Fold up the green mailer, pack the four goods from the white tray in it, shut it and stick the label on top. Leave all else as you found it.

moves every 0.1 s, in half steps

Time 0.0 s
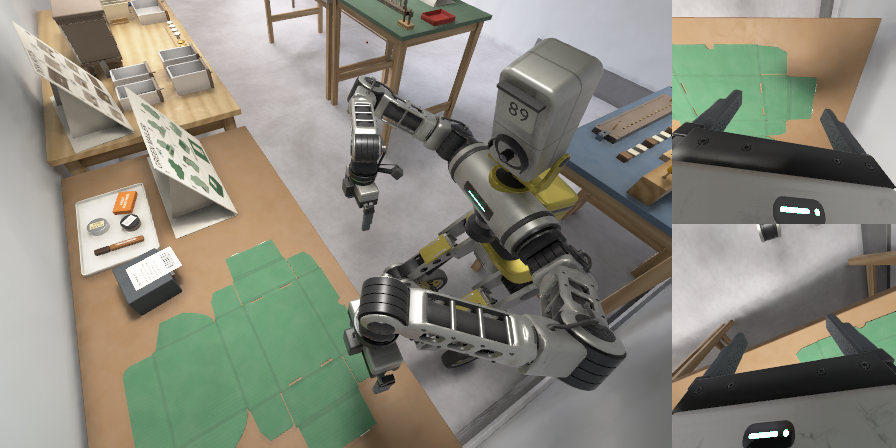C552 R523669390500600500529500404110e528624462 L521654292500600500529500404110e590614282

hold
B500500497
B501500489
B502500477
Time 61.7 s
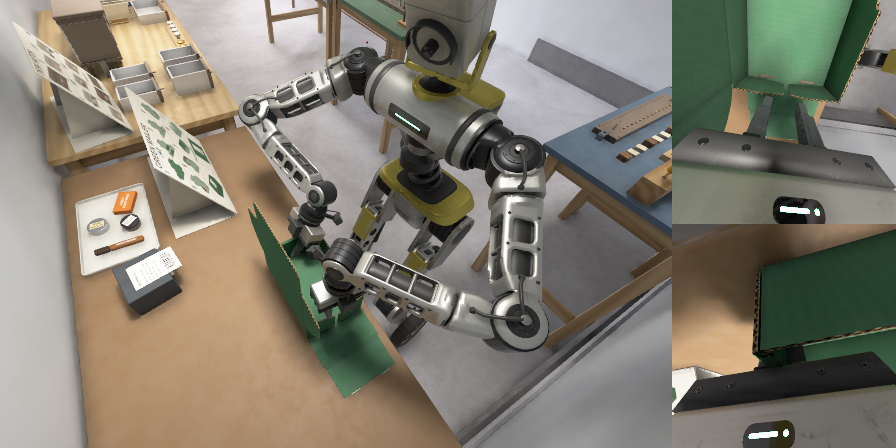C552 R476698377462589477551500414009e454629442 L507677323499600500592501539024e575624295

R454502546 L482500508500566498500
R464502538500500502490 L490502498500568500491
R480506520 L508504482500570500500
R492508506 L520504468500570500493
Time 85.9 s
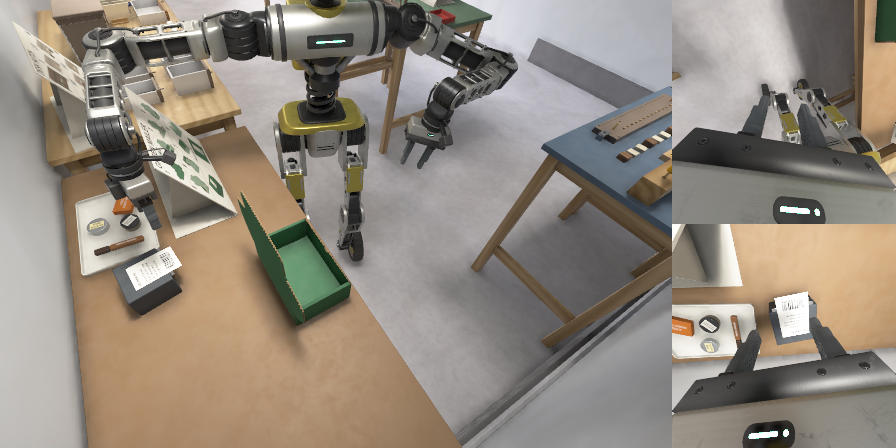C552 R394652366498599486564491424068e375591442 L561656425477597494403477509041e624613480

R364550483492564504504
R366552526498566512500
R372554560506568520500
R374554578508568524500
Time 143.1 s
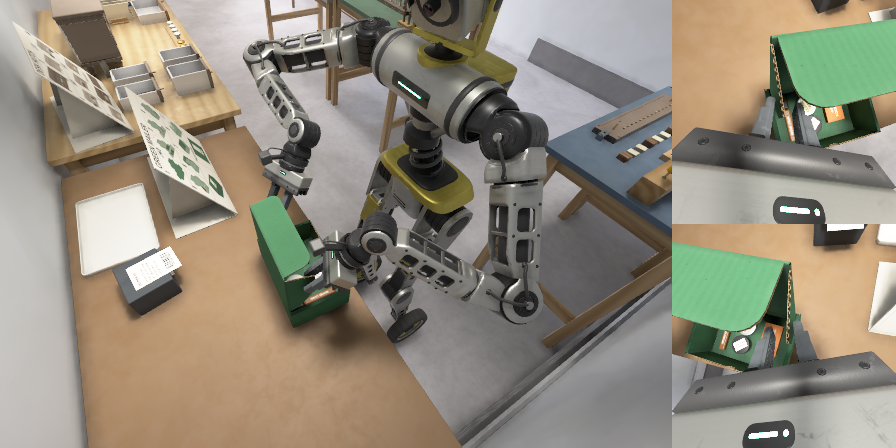C552 R466659380464579450418499557026e457606470 L492659330439579500501501600026e590641315

R484464558500448500500 L540466454500552500500
R490444564500450500500 L548444456500550500500
R488450550494452498504e528448600 L536448462504546504504
R474478524484454496500e528466576 L506476464512546512500e512480490
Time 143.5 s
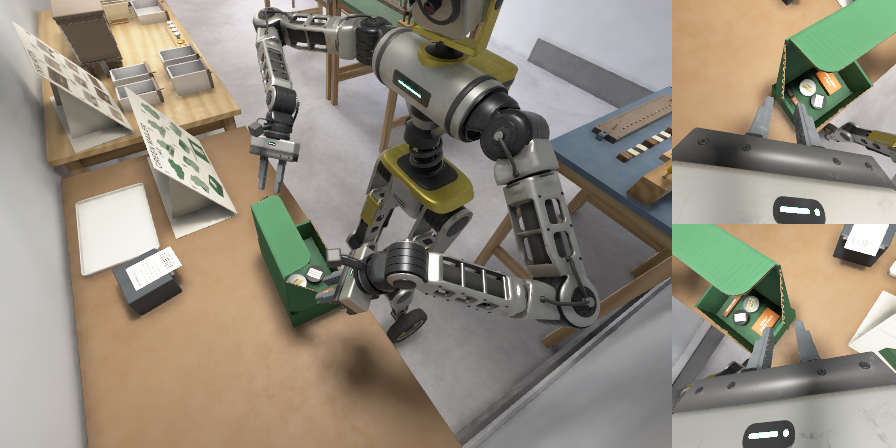C552 R464650392486577438403500523030e461595494 L500649321441578523536500593030e602626306

R460500506478458494500e520478550 L482500462518544518500
R460504500478464496500 L478504468516536516500
R464500500478470498500 L484502474514530514500
R470502504482472498504e508528510 L488502476512530514504
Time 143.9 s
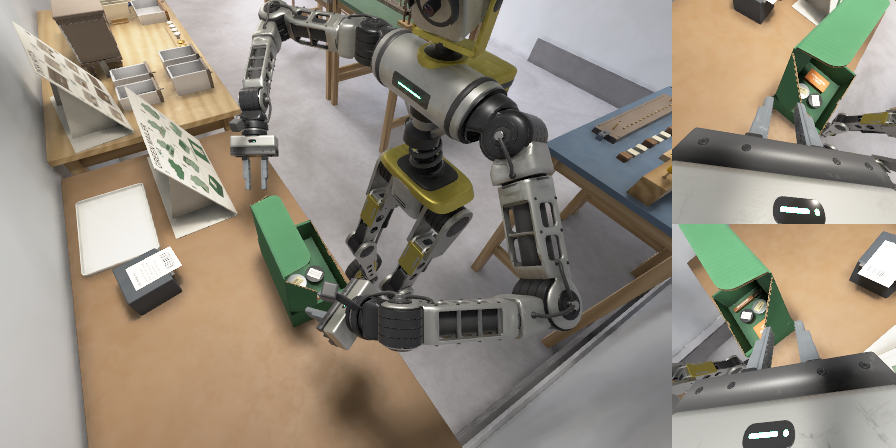C552 R455650392505567426400505498034e464593501 L496650314442566547560495580034e597629306

R472506502482468496500e508550506 L484506476512532514500
R474508498478464496500e506564494 L482508478514534516500
R476508494474460496500e502568480 L482510484516536516500
R488512486472456496500e496566460 L482516496518542518500
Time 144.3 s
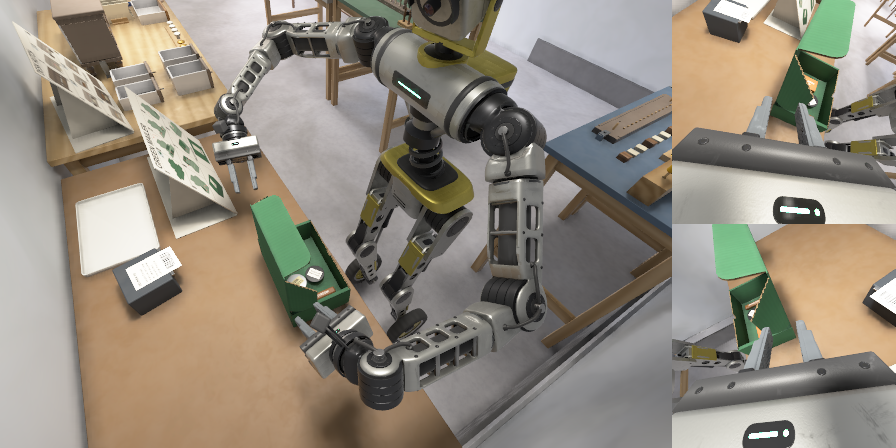C552 R450652392528554420405505470034e465605500 L492652310450553569579495561034e584632308

R500518478470454496500 L482520510520546520500
R508522474470454496500 L482524518520546520500
R510522474472458496500 L482524522518542520500
R508514480482472496500 L488516518512528514500
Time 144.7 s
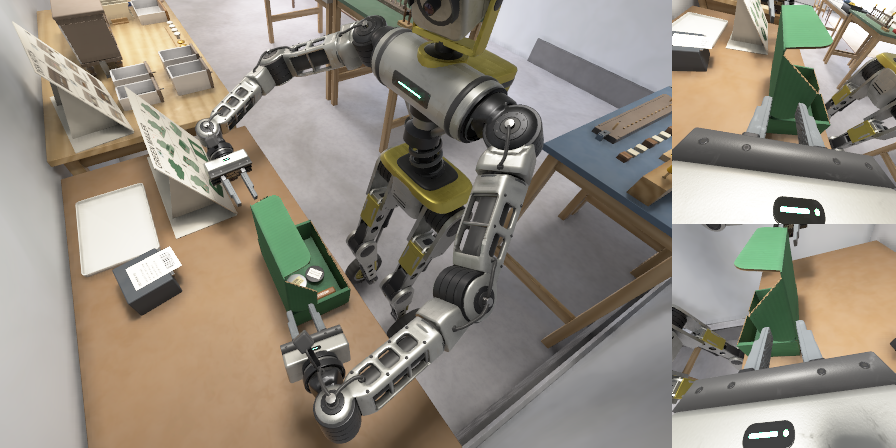C552 R451657386555535424419499441034e463617486 L488656314470535589595501532034e563629311

R504506492492488498500
hold
hold
R520502488502504500503 L496502518500504500505
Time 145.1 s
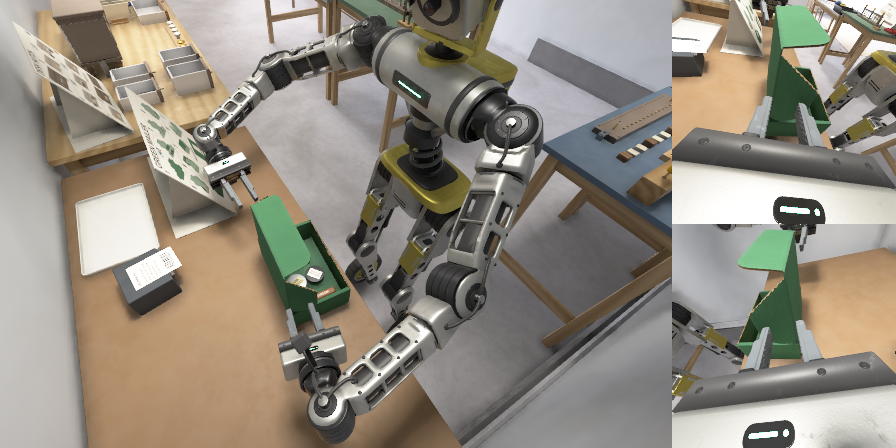C552 R452657386556534425420498439034e463619482 L488657315471534589595502530034e559628312

R540502478502506500517 L492502540500506500518
R546500470 L490500552
R540500464500502500505 L490500552500502500522
R536500456 L486500550
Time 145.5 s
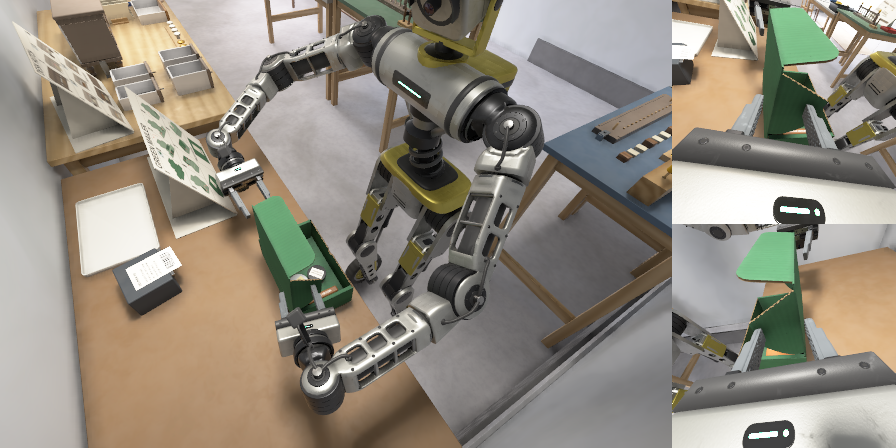C552 R461657378555534424419499441056e464620483 L486657326474535590596502527056e561633314

R530500452500502500487 L482500546500498500487
R520498456500508500500 L478500540500492500500
R512498462500516500469 L476500530502484500479
R500500470500522500500 L476500518502478500500
